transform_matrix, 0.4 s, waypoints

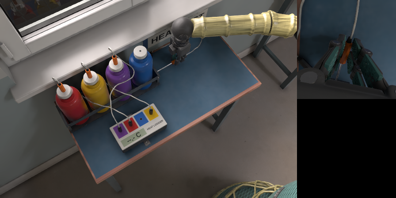R 851 -213 49, 2 -4 -100, -97 22 -2, 16. Base. Camera 449 388 1195, 28 -29 -92, -71 -70 0
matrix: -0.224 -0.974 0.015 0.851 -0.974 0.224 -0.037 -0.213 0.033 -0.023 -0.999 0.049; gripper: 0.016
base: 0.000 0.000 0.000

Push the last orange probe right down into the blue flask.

matrix: 0.076 -0.950 0.301 0.761 -0.970 -0.141 -0.200 -0.186 0.232 -0.277 -0.932 0.154; gripper: 0.000
